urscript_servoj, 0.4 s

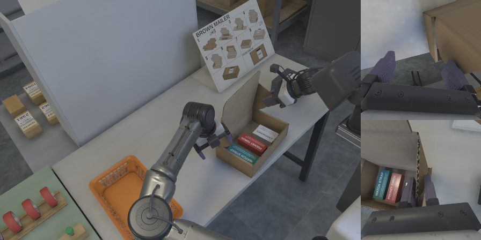R joints 121 55 -119 123 64 -42 55, 539 -194 939, 66 36 -66, 48 -88 0, 16. L joints 104 36 -91 101 112 -83 52, 505 104 950, -6 -25 -97, -23 -94 25, 93. Torso joints 148. Base. Camera 16 497 1743, 60 -34 -72, -60 -79 -12
servoj([2.1079, 0.9602, -2.0823, 2.1554, 1.1152, -0.7315, 0.9581]) # right
rq_move(211) # right
servoj([1.8121, 0.6273, -1.5868, 1.7604, 1.9472, -1.4562, 0.9011]) # left
rq_move(2) # left
set_torso([0.148])
set_base([0.000, 0.000, 0.0000])

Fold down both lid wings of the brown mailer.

servoj([2.0688, 0.8944, -2.0352, 2.2032, 0.9242, -0.9707, 1.3394]) # right
rq_move(254) # right
servoj([1.8096, 0.6008, -1.5829, 1.7536, 1.9447, -1.4471, 0.9214]) # left
rq_move(1) # left
set_base([0.000, 0.000, 0.0001])
